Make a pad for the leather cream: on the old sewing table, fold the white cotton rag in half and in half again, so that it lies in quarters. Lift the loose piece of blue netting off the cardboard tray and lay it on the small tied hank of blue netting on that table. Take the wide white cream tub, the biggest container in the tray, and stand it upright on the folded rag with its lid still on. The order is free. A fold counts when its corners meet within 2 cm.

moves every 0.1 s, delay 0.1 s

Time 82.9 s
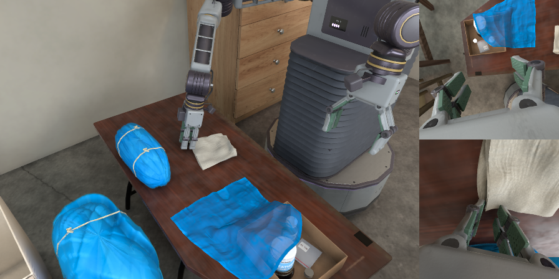C539 R482675462481598492523496403028e513577557 L580601378485598486431500573092e689542396

R500502497500491500500
R500502497500492501500
hold
hold
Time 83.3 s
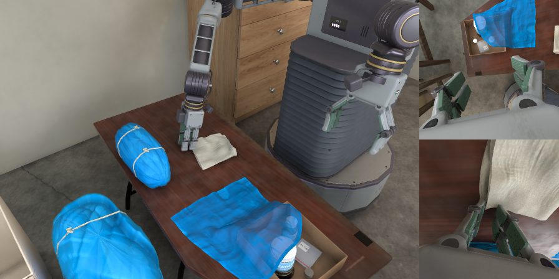C539 R482675460482598489535496406026e513578557 L580601379485598485431500573092e689542396

hold
R500499501
R500496502500500500504
R500493503
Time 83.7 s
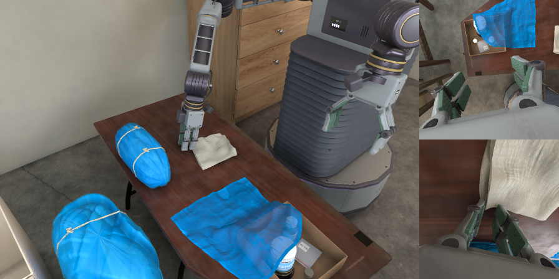C539 R482674460482598490535496406027e513578557 L580601378485598486431500573092e689542396

R499489504500500500511
R498483506e498491502
R497480507500500500510
R496480507
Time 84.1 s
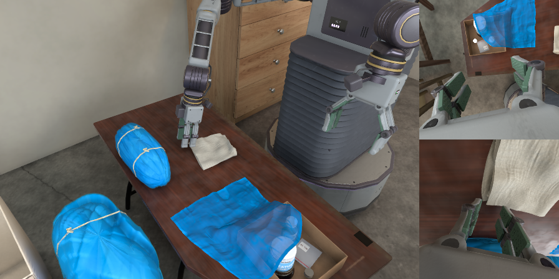C539 R481670462482598490535496406043e512575559 L580601379485598486431500573092e689542396

R497482506
R498490505
R499496502
hold
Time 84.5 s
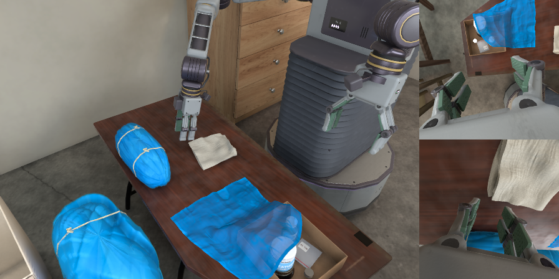C539 R480664464482598490535496406049e511572562 L580601379485598485431500573092e689543396

hold
R498499504498500499500
R495499507496500496500
R491499511494500493500
R488500513492499490497
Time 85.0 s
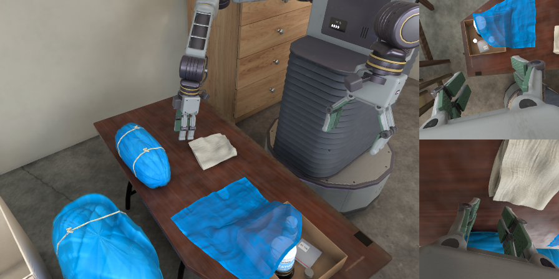C539 R479664465485598487535493406049e511572564 L580601378485598486431500573092e689543396

R485500515490499488500
R484500517489500487496
R484500518489500487500
R484500518489499487500
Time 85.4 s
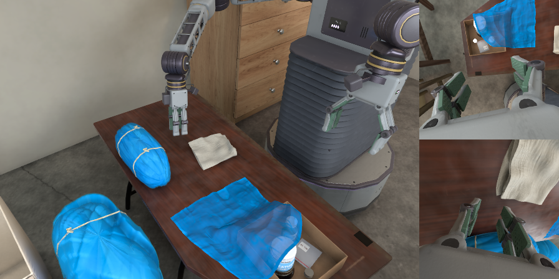C539 R473665471501596474533475409045e510577574 L580601379485598486431500573092e689543396

R484500517489499487500
R484500517489500487497
R484500517489500488500
R484500517489500488500
